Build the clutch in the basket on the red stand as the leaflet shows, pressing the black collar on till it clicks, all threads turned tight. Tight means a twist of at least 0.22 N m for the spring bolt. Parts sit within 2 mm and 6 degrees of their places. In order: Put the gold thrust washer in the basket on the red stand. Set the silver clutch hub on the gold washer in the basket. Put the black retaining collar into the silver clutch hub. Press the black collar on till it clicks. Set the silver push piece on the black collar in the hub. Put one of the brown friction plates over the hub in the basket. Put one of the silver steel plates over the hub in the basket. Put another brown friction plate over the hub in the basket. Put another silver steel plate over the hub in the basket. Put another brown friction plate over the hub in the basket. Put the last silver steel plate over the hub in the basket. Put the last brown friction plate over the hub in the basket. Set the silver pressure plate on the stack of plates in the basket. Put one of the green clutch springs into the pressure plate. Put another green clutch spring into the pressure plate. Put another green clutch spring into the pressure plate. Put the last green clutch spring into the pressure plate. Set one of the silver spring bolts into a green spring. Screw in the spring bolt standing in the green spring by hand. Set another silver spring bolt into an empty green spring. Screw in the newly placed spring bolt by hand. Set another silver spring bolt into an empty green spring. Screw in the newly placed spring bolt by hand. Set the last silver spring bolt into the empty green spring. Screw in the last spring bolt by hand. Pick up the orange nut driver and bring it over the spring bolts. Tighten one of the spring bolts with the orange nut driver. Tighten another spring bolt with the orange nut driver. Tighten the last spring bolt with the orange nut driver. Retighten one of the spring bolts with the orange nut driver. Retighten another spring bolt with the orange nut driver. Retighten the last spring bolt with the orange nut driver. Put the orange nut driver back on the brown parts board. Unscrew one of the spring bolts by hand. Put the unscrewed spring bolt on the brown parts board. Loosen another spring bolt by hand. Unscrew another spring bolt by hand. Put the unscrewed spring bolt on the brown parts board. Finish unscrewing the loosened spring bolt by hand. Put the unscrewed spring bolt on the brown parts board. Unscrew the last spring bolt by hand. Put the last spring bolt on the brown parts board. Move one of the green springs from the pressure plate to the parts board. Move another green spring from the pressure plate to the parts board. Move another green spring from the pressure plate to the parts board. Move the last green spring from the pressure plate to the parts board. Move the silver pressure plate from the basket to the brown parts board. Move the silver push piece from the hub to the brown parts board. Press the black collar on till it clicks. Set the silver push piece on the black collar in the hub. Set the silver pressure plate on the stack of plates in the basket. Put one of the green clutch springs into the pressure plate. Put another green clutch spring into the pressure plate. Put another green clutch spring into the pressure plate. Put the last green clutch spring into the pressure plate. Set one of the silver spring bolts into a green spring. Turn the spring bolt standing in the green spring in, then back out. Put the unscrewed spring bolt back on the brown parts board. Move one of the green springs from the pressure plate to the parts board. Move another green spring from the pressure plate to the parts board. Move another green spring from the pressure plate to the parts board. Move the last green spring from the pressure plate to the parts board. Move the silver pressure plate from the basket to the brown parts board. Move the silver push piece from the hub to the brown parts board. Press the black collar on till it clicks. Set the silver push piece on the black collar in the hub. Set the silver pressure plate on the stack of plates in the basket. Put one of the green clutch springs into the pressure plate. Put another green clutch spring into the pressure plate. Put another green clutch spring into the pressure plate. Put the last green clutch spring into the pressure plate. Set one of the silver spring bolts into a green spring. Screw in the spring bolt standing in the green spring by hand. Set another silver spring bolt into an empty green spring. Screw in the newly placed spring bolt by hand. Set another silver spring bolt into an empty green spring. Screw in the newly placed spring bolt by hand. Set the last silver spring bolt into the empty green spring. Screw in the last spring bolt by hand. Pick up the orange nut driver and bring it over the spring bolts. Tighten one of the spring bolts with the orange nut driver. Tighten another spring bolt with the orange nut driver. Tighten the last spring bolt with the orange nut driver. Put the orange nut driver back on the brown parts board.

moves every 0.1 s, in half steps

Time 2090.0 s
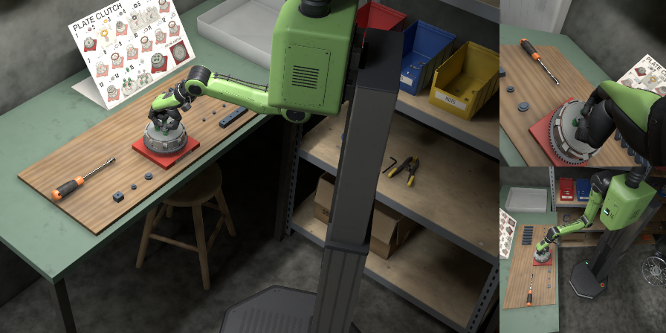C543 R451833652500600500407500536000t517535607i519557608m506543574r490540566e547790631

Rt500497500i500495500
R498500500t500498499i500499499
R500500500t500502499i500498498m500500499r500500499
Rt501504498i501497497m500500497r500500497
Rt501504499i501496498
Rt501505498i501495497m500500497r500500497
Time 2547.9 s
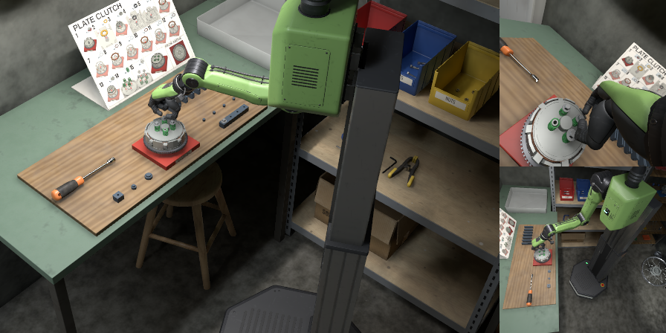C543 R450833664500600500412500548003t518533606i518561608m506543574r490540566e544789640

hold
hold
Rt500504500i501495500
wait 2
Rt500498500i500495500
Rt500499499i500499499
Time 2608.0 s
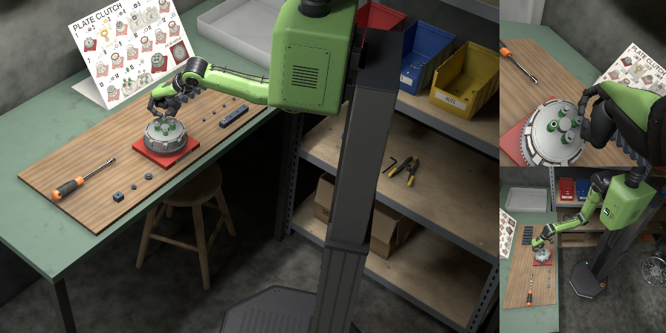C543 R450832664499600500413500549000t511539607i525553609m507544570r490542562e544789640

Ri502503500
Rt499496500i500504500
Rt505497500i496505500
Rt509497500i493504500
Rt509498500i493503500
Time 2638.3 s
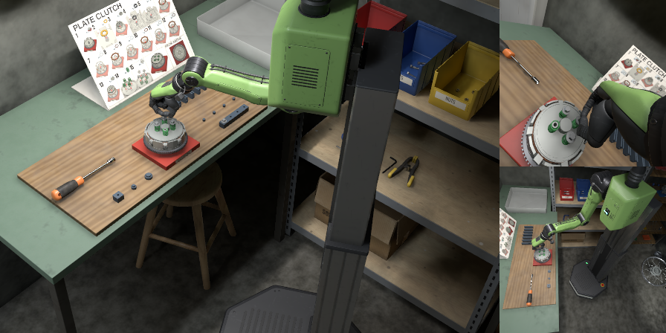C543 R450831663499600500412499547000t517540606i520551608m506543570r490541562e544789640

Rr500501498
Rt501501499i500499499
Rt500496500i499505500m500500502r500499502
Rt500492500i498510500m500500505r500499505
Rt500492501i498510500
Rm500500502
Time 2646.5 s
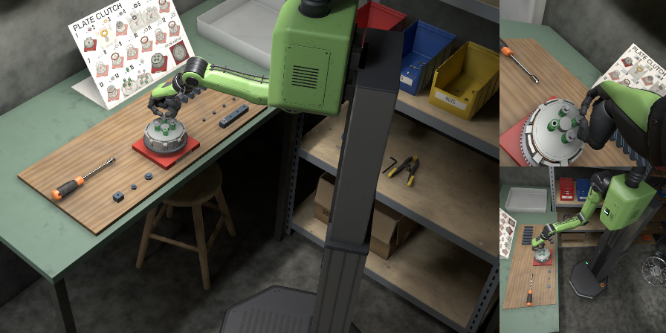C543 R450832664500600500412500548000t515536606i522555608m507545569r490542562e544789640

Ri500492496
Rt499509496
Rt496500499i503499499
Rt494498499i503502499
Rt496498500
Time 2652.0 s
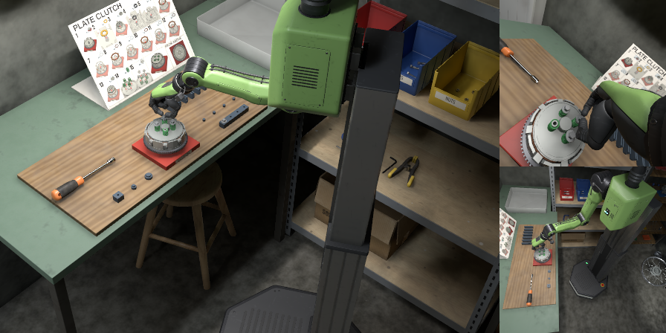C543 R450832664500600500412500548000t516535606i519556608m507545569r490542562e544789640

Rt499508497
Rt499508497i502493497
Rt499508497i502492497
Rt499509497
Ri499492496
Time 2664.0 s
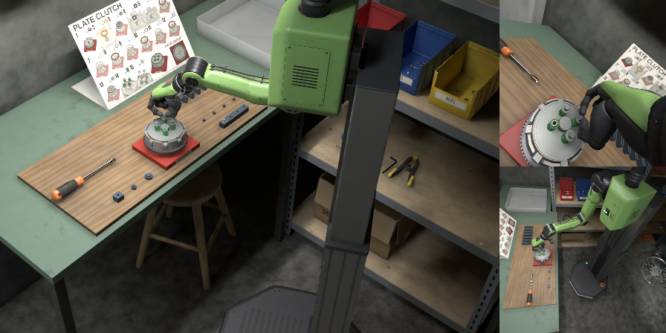C543 R450832664500600500412500548000t514536606i524555608m507545570r490542562e544789640

Ri499492496
Rt497501499i501498499
Rt496499499i503501499
Rt496498499i503502499
Rt499497500i502504500
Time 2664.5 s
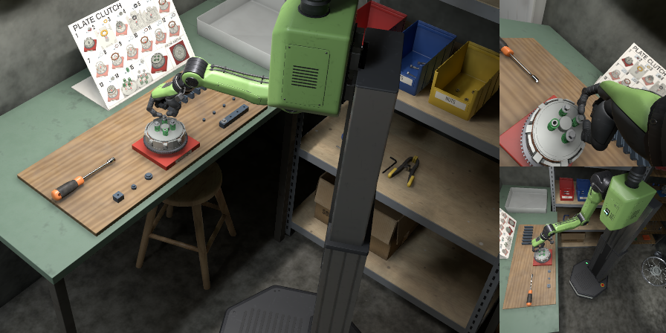C543 R450832664500600500412500548000t508536606i527556607m507545570r490542562e544789640

Rt503497500i497504501
Rt508497500i493504500
Rt509498500i491503500
Rt507500500i494500500
Rt503503499i498496499
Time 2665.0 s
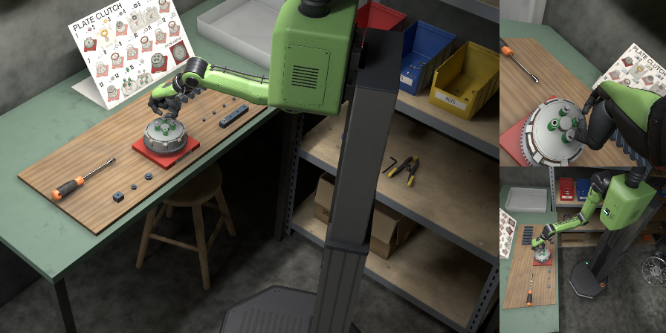C543 R450832664500600500412500548004t518533606i518560608m507545569r490542562e544789640

Rt501506498i501491498
Rt500508497i501490497
Rt499506498i501492497
Rt499507498
Rt499507497i502493496
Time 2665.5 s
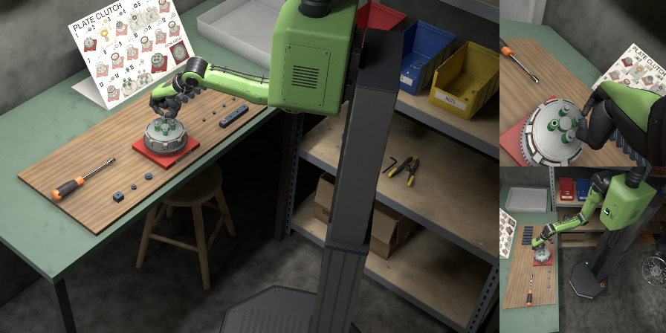C543 R450832664500600500412500548000t517535606i519555608m507545569r490542562e544789640

Rt499507497
Rt499508497i503493497
Rt498508497
hold
Rt499509497i499492496
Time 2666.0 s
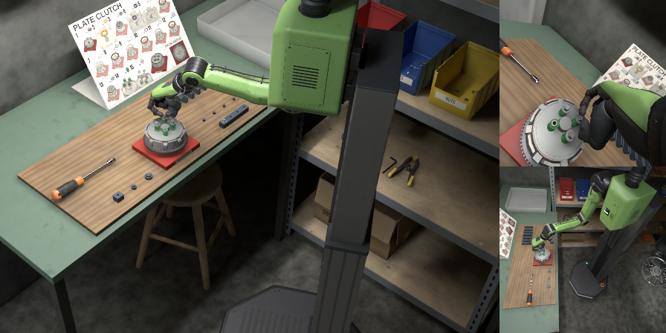C543 R450832664500600500412500548000t513537606i523555608m507545569r490542562e544789640

Ri499492496
Rt500505498i500495497
Rt498500499i502499499
Rt496497499i503503499
Rt497497500
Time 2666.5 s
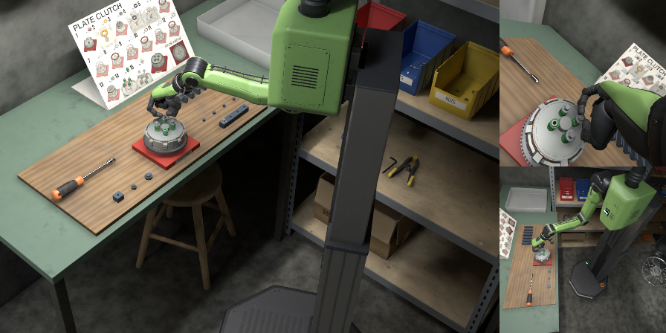C543 R450832664500600500412500548000t509536606i527555607m507545570r490542562e544789640

Rt502497500i499505500
Rt506497500i494504501
Rt509497499i492503500
Rt499500500i501500500
Rt499500501i501501500m500499502r500499502
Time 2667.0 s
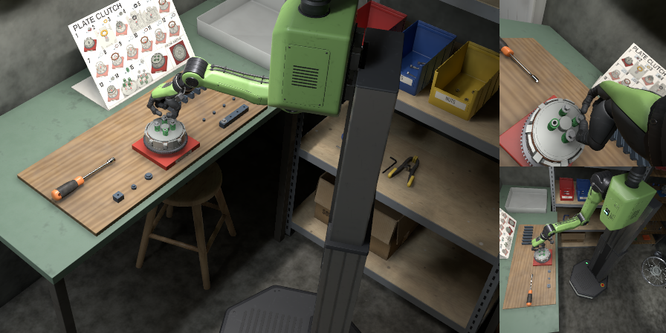C543 R450832664500600500412500548004t514533606i523560608m507545570r490542562e544789640

Rt502499501i498502500m499499504r500498504
Ri494503500m499499504
Rt504500500i496500500
Ri498499500
hold
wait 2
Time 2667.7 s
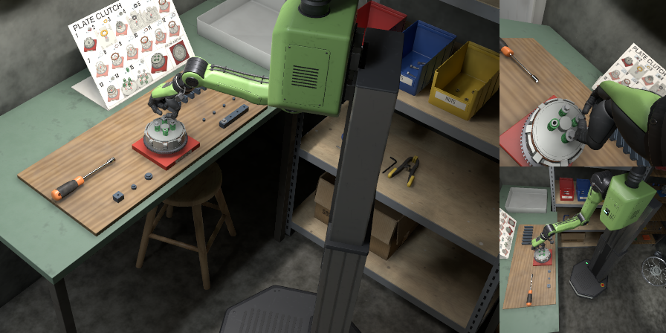C543 R450832664500600500412500548004t518533606i518561608m506544574r490540566e544789640

hold
R498502498
R498502496
R498502496500500500500
hold
Rt500504500i500495500
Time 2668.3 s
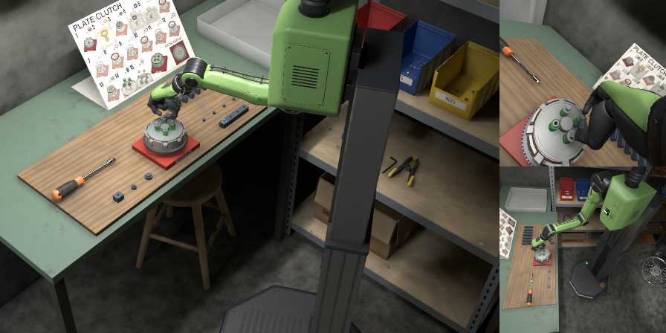C543 R450833663500600500412500548004t518533606i518561608m506544574r490540566e544789640

hold
Rt500499500i501495500
R500500500500500500500i500499499
Rt500501498i500497498r500500499
Rt501505497i501496497m500500497r500500497
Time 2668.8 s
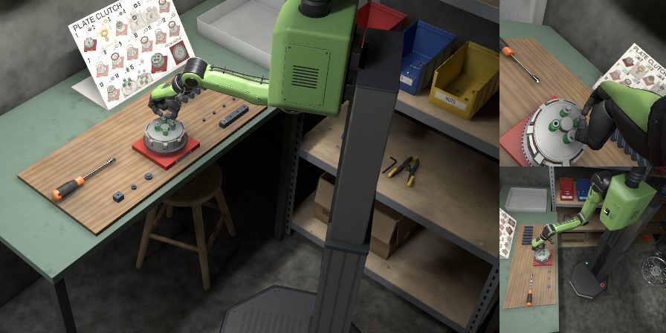C543 R450832663500600500412500548002t517533606i518557608m506543574r490540566e544789639

Ri501495498
Rt500503499i500497499m500500497r500500497
Ri500496498m500500497r500500497
Rt500505499i501495498m500500497
Rm500500497r500501497
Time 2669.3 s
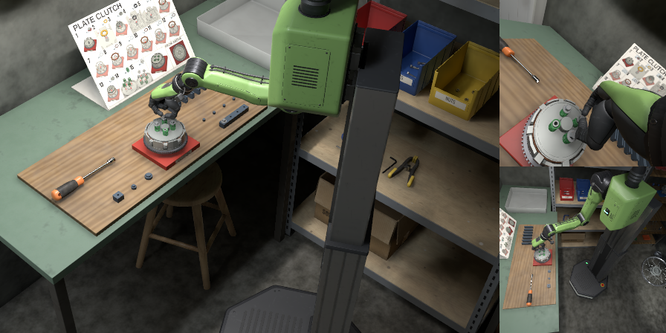C543 R450832663500600500412500548000t517535606i519556607m506544569r490540561e544789640

hold
Rt501505498m500500497r500501497
hold
Ri501494497m500500497r500501498
hold
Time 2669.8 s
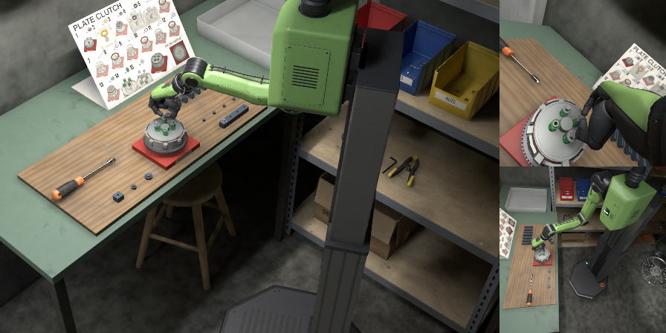C543 R450832663500600500412500548000t517535606i519556608m506544564r490542557e544789640

R500500500m500501498r500501499
R500498500
R500496500
R500494500
hold
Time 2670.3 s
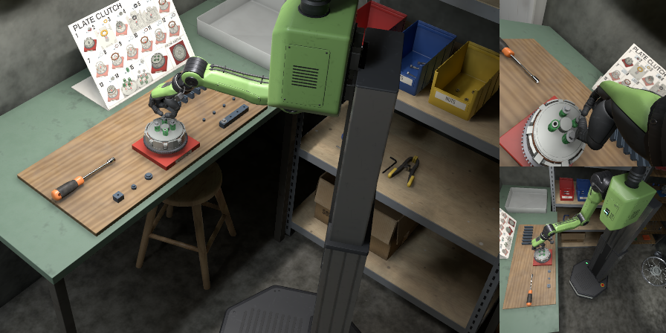C543 R450832663500600500412500548000t518535606i519556608m506545563r490543556e544789640

hold
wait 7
R500500498
hold
hold
hold
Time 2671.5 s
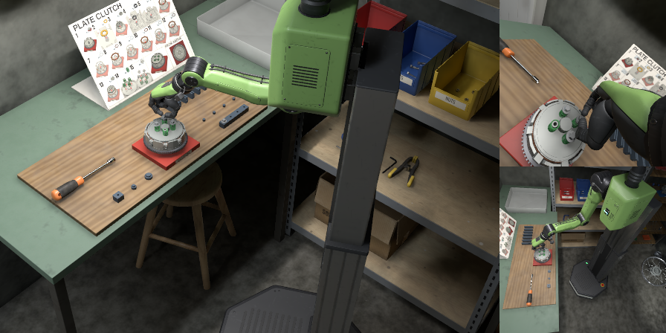C543 R450832663500600500412500548000t517535606i519556608m506545563r490543556e544789640

R500504498
hold
R500506498t501504498i501496497
Rt500501499i500499499
R500504500500502498500t500499500i500501500
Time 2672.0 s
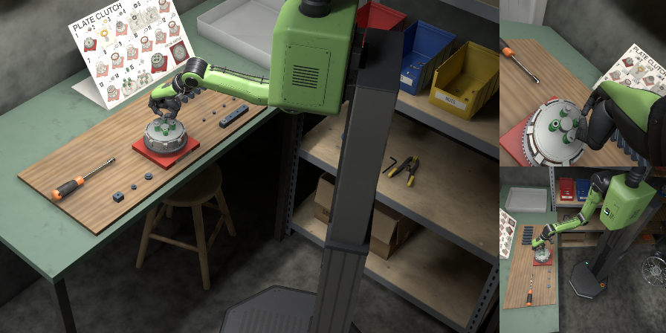C543 R450832663500600500412500548001t517535606i519556607m506545563r490543556e544789639

Rt500498500i499502500
Rt501497501i500503501
R500500500500500500500
Ri500501500
R498500498t500501500i500502500m500499505r500498504
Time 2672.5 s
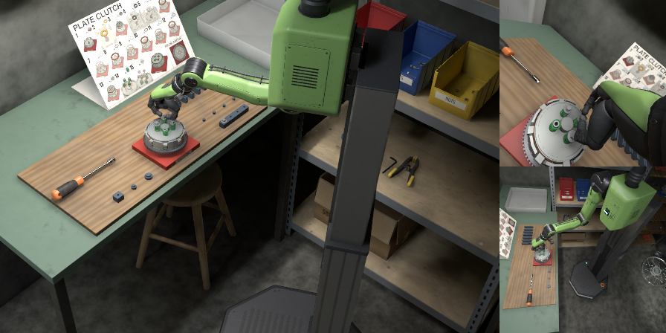C543 R450832663501600499412501548005t518532607i519559608m506545563r490543556e544789639

R498500496m500498507r500499505
Rm500499508r500499505
Rm500500506r500499506
Rt500504500i500495500m500501505r500499505
Rt500505500
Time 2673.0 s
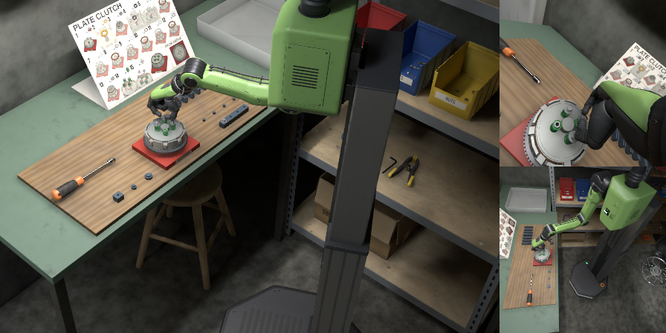C543 R450832663501600499412501548001t518534607i519559608m506543574r490540565e543789639

Ri500494500
Rt500498499i500499499
R500500498500500500500t500500498i500497498m500500499
Rt500503497i501495497m500500497r500500497
R500500500t500505497i501495497
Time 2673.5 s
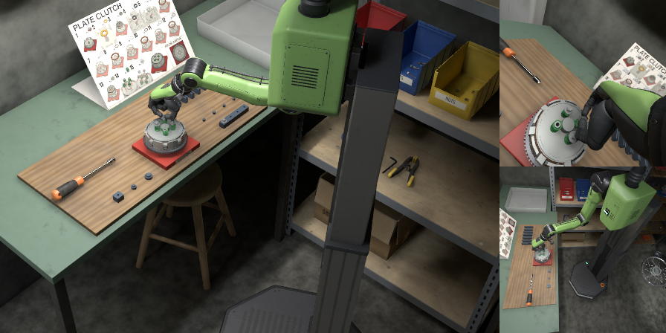C543 R449832663500600499412501548001t517534606i519556608m506544572r490540564e544789639

Rt501504498i501496498m500500497r500500497
Rt500502499i500497499m500500497r500500497
Rm500500497
Rm500500497r500501498
R500498500
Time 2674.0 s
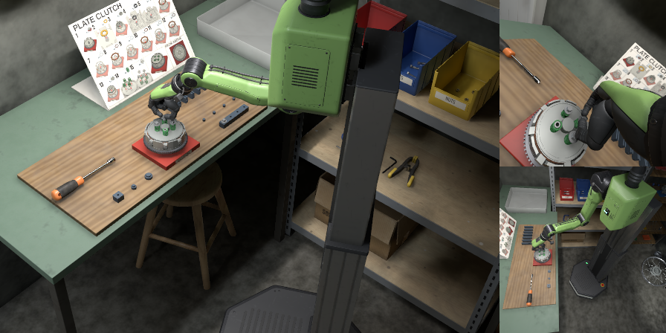C543 R449832663501600499412501548001t517534606i518556608m506544568r490541560e543789639

R500496500
R500494500500500502500
R500494500
R500494500
R500494500
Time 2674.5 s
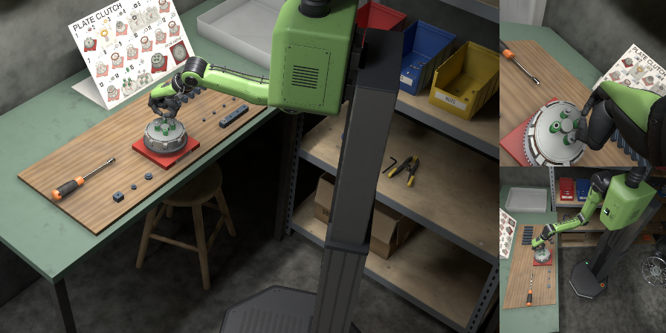C543 R449831663500600499412500548001t517534606i518556608m506544567r490541560e544789639

hold
hold
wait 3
R500488498502498502500
R502480500502498504500
R514482507504500506500
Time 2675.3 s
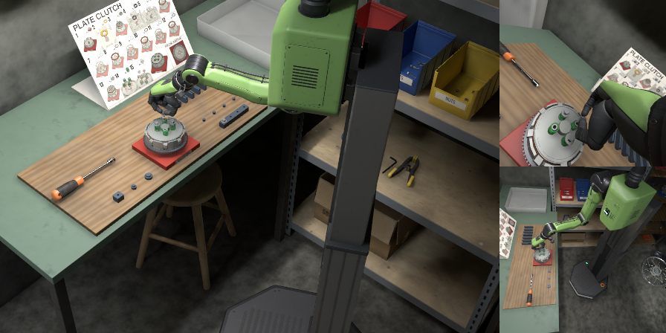C543 R450828663498600501412498547001t517534606i518556608m506544567r490541560e544789639

R529494516502504504500
R552512529502510502500
R568530540500514500500
R583540547500518500500
R587542551500518500500
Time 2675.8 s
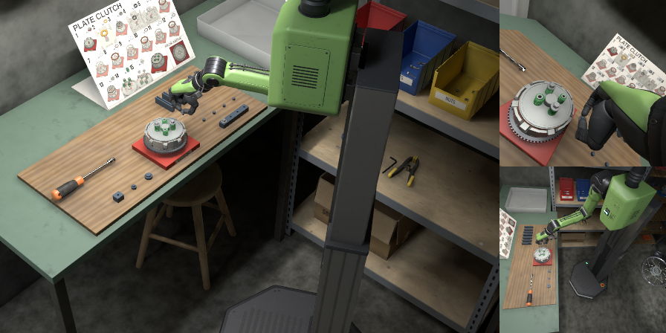C543 R466834672497600502418496557001t517534606i518556608m506544567r490541560e559786646

R589540551500518498500
R589538551500516498500
R591534553500516498500
R593532553498516498500
R587530549498516498500
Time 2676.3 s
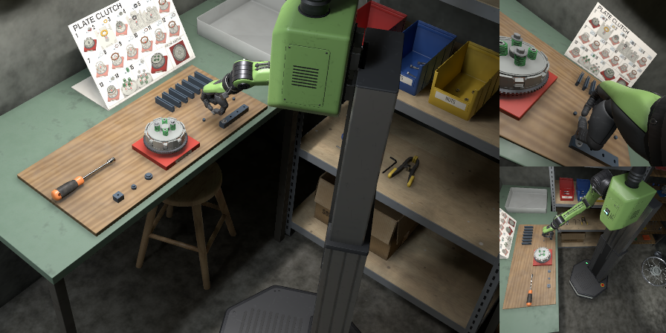C543 R489843685498600501427498568001t517534606i518556608m506544567r490541560e578776658

R578526542498514496500
R558520533498510496500
R537512520500506498500
R517504511
R506502504500502500500
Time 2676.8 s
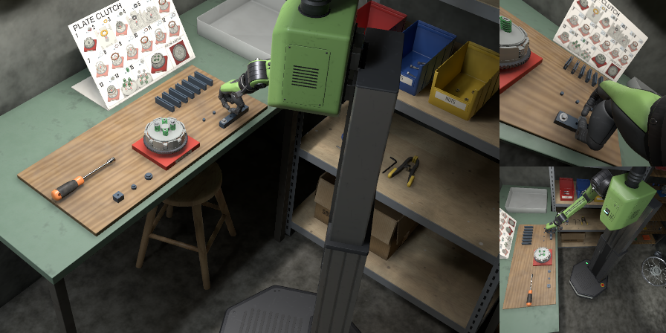C543 R500847691500600500431500573001t517534606i518556608m506544567r490541560e585769664

hold
hold
hold
R498500498502494500500
R498502498504490502500
R500504500504484502500
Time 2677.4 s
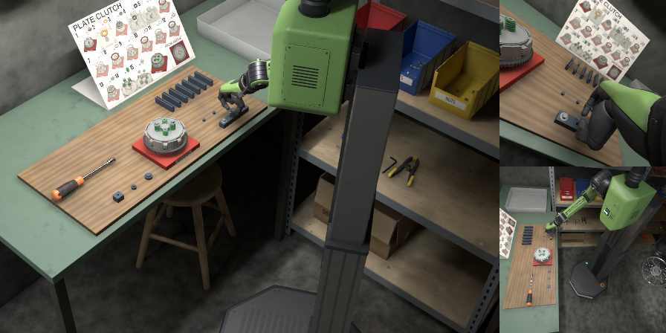C543 R500847691499600501428499570001t517534606i518556608m506544567r490541560e585769664

R500506500506480504500
R498506500506478504500
R498506500506478504500t501502500i501497498m500500501
R500504500508478504500
R500504498508478504500
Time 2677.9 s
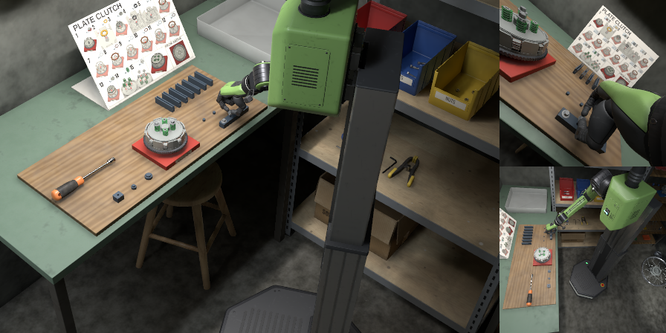C543 R500849691496600507416493554001t518534607i519556608m506544568r490541560e587768665

R500504498508480504500
R500504498508480504500
R502502498508480504500
R502502500508480506500
R502502500508480506500
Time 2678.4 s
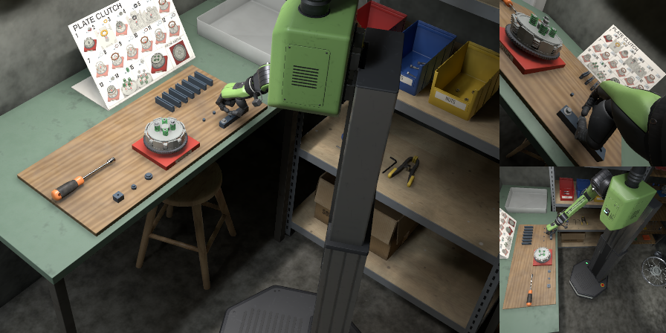C543 R500850691491599513408486537001t518534607i519556608m506544568r490541560e588767665

R502502498508480506500
R502502496510480505500
R504502498510480505500
R504500498510480505500
R504500498508482506500
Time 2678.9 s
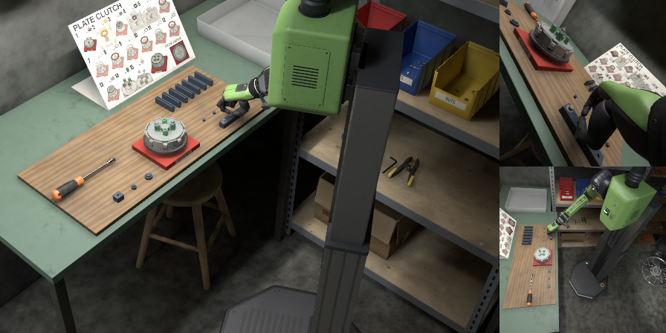C543 R500850691483597519404480519001t518534607i519556608m506544568r490541560e589765665

R502502498506488504500
R502506498
R502506496
R502504496t501503498i500498499
R502502498
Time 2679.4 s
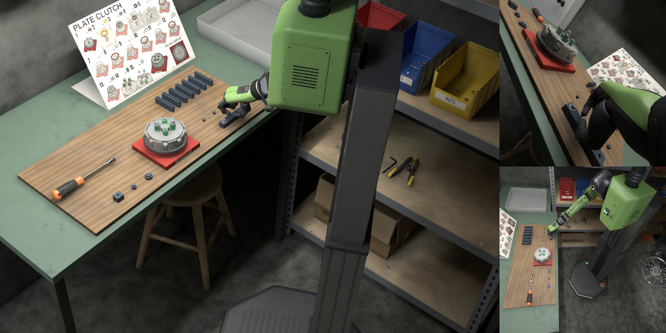C543 R500851691481596520403478515001t518534607i519556608m506544568r490541560e590766665

R502502498498504498500
R500500500494510496500
R498500500492514496500t499502499i500498499m500500499
R498500502492516496500t499502501i500498501m500500506r500499506
R498500500494512498500t499503501i500497501
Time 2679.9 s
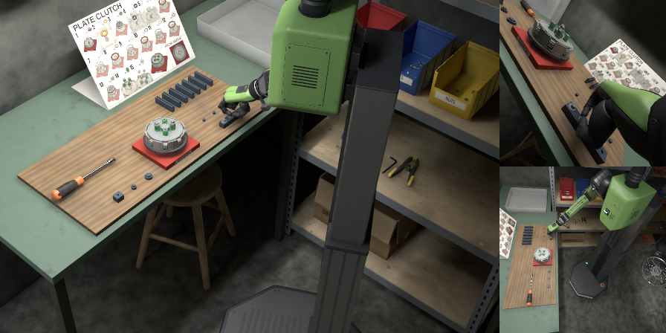C543 R501851691486598516405482525000t518538606i519553607m506543571r490540563e589766664

Rt499503501
Rt500504501
R500500500500500500500t500502500
Rt501502498i501497498r500500499
Ri501496498m500500497r500500497
hold
Rt500502499m500500497r500500497
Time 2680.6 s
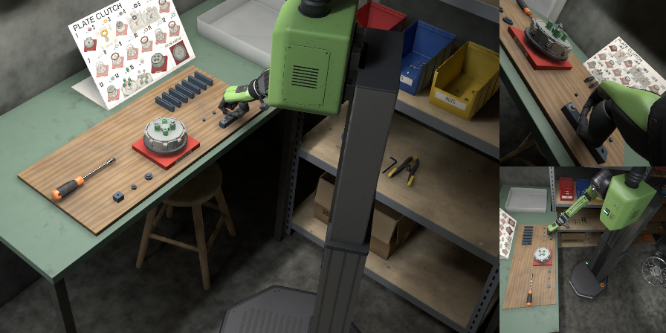C543 R501851690486598516405482527000t518540606i520551608m506544572r490540563e589767664

Rm500500497r500501498
Rr500501498
hold
R500496500500498500500
R500490500502496500500
R500486500502496500500t500501500i500500499
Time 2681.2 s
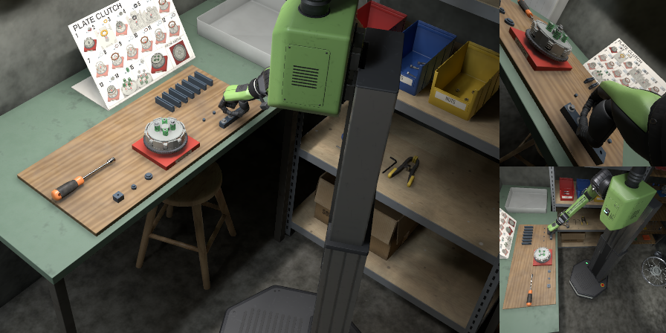C543 R500850691486598516405482525000t518540606i520551608m506544569r490541561e589766665

R500486500t500496501i499506500m500500502r500499503
R500490500498502498500t500492500i499511500m500499504r500499505
R502494502496508496500t500491501i498511500
R500498504494514496500t500494500m500500502
R500498504492516496500t500498500m500501502
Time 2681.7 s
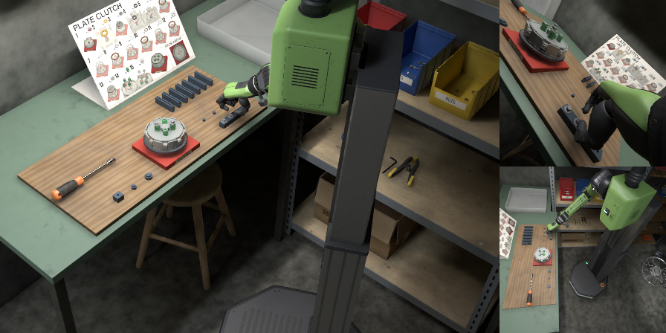C543 R501848691489598514406485531007t518531607i518563608m507543573r490540566e590764667

R500498504492518496500
R500498504494518496500
R500498504494516496500
R500498504494516496500
R500498504494518496500
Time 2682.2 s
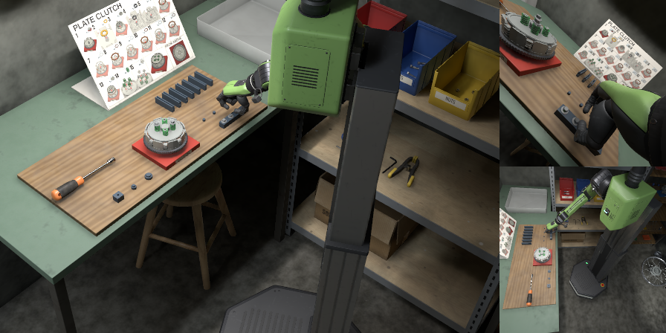C543 R501848692494599509412490546008t518531606i518564608m507544574r490540566e589765667

R500496504494518496500
R502496504494518496500
R502496504496516496500
R500496504496516498500
R500496504496518498500
